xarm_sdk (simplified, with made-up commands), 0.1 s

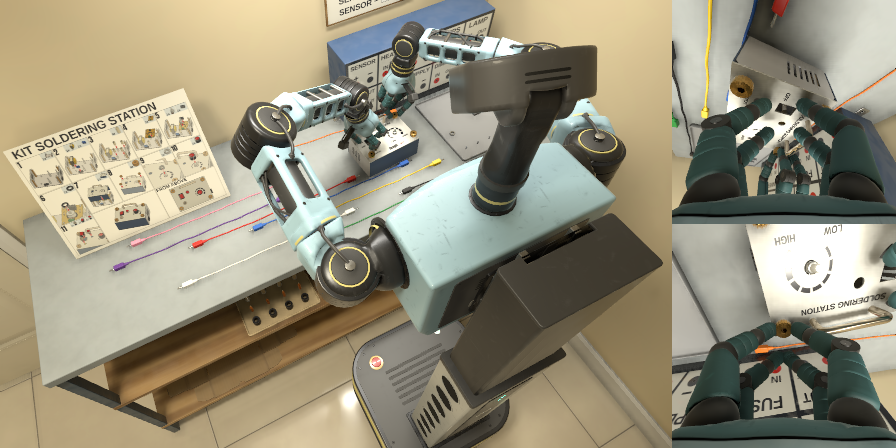R 593 -161 88, 8 10 -99, 7 99 11, 12, tips 19 -14 130, 19 14 131, -19 5 131, -19 -7 130. L 526 -48 92, 18 -32 -93, 87 49 0, 24, tips 19 20 131, 19 -20 131, -19 -19 131, -19 19 131. Base. Camera -211 353 963, 51 -20 -84, -43 -90 -5
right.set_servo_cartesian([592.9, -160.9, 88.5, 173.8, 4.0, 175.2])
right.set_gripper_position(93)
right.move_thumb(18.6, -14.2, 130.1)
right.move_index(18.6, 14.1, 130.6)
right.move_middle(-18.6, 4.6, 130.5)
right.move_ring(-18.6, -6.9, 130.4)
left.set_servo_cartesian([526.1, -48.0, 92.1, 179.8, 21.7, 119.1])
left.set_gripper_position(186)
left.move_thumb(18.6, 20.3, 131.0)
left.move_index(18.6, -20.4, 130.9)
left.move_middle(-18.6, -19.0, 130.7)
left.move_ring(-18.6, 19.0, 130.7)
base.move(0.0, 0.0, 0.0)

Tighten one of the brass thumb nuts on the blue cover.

right.set_servo_cartesian([589.7, -171.7, 85.7, 175.8, 0.5, 138.5])
right.set_gripper_position(2)
right.move_thumb(18.7, -8.5, 128.3)
right.move_index(18.6, 1.8, 125.8)
right.move_middle(-18.6, -6.8, 125.1)
right.move_ring(-18.6, 4.4, 125.5)
left.set_servo_cartesian([526.3, -47.1, 78.0, 180.0, 21.8, 119.5])
left.set_gripper_position(270)
left.move_thumb(19.6, 23.4, 131.6)
left.move_index(18.6, -29.1, 133.6)
left.move_middle(-18.6, -19.2, 130.7)
left.move_ring(-18.6, 19.3, 130.7)
base.move(0.0, 0.1, 0.0)
